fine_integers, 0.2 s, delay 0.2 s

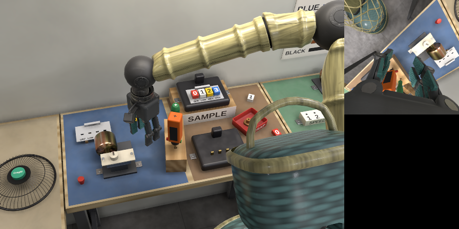R 619 93 1083, 0 0 -100, 88 47 0, 54. Camera -137 248 1950, 66 -21 -72, -29 -96 1
61865,9290,108313,16231,26888,9,5371

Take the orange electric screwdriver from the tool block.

61472,2601,112273,11944,29041,-56,5658
